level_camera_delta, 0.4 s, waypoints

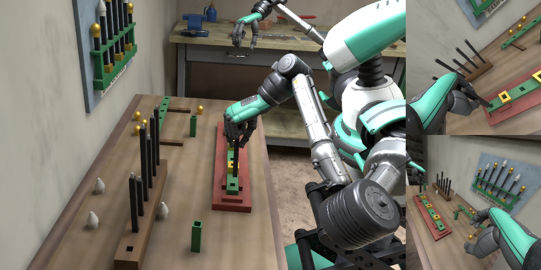R 174 337 1320, -5 91 -42, -87 -24 -42, 43, tips 15 18 124, 24 75 126, 6 76 125, -10 41 66, -21 39 60. L 105 431 753, -1 100 -2, 100 1 -3, 1, tips 15 -36 124, 16 -59 126, 6 -45 63, -10 -43 55, -22 -42 51. Base. Camera 615, 2 48 88, 100 -5 0

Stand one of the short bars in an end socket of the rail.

R500500500500500500501t500500500i500500500m500501500r500500500l500500500 L500519500500500500499t501491497i501510496m500500500r500500500l501501501 B500500500
